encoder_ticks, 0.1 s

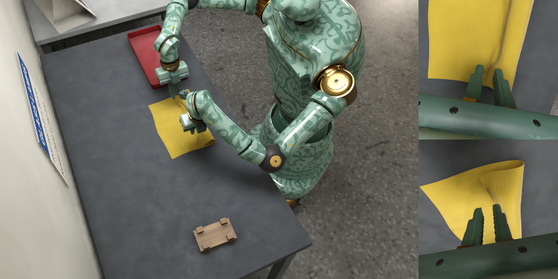R joints 109 32 -89 93 -109 95 -58, 571 -93 65, -1 26 -97, -100 1 1, 16. L joints 79 20 -44 94 128 -145 -155, 566 91 66, -1 -26 -97, -100 1 1, 17. Torso joints 169. Base. Camera 833 832 1149, -22 -52 -82, -92 39 0
3288,2412,1039,3101,803,3132,1386,16,2947,2276,1546,3113,3504,403,285,17,169,0,0,2048

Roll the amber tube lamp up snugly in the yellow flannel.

3302,2441,1039,3104,813,3145,1360,56,2951,2285,1541,3169,3461,431,357,17,169,0,0,2048
